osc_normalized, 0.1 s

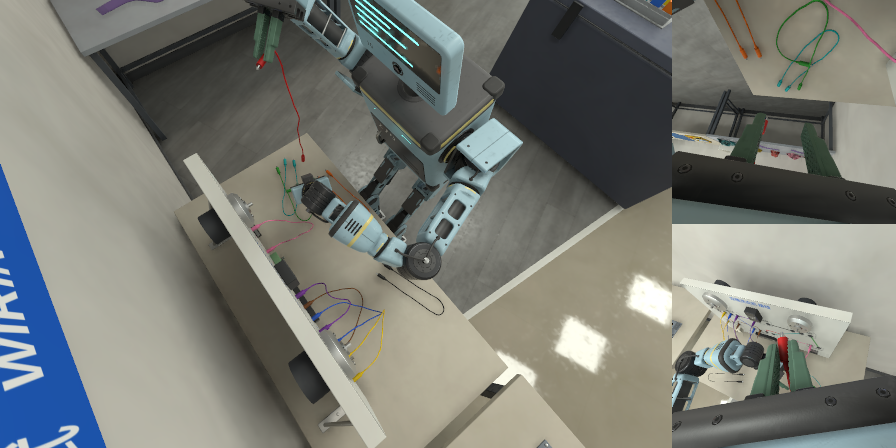R 458 -100 711, 64 37 -67, 50 -87 0, 12. L 447 -51 263, -17 -64 -74, 97 -26 0, 44. Base. Camera 657 403 1133, -22 -30 -93, -80 60 -1

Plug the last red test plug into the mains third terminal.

[0.000, 0.000, 0.000, 0.000, 0.000, 0.000, 1.00, 0.000, 0.000, 0.000, 0.000, 0.000, 0.000, 0.21, 0.000, 0.000, 0.000]
